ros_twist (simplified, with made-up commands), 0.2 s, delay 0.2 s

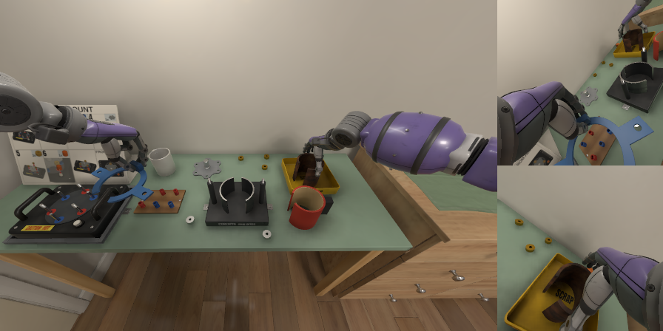R 647 -235 898, 0 1 -100, 100 5 0, 96, tips 16 -21 118, 21 114 120, 4 114 121, -13 114 118. L 493 286 1022, 0 0 -100, -91 42 0, 8, tips 15 -35 124, 24 -57 125, 7 -58 125, -10 -43 55. Base. Head 0 42. Camera 176 0 1302, 74 0 -67, 0 -100 0

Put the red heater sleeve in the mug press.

right_twist: {linear: {x: -0.128, y: 0.043, z: 0.089}, angular: {x: -0.04, y: 0.00, z: -0.61}}
right_gripper: {position: 0.096}
right_thumb: {thumb_x: 0.000, thumb_y: 0.000, thumb_z: 0.000}
right_index: {index_x: 0.000, index_y: 0.000, index_z: 0.000}
right_middle: {middle_x: 0.000, middle_y: 0.000, middle_z: 0.000}
right_ring: {ring_x: 0.000, ring_y: 0.000, ring_z: 0.000}
left_twist: {linear: {x: 0.000, y: 0.000, z: 0.000}, angular: {x: 0.00, y: 0.00, z: 0.00}}
left_gripper: {position: 0.000}
left_thumb: {thumb_x: 0.000, thumb_y: 0.000, thumb_z: 0.000}
left_index: {index_x: 0.000, index_y: 0.000, index_z: 0.000}
left_middle: {middle_x: 0.000, middle_y: 0.000, middle_z: 0.000}
left_ring: {ring_x: 0.000, ring_y: 0.000, ring_z: 0.000}
cmd_vel: {linear: {x: 0.000, y: 0.000}, angular: {z: 0.00}}
head: {pan: 0.00, tilt: 0.00}
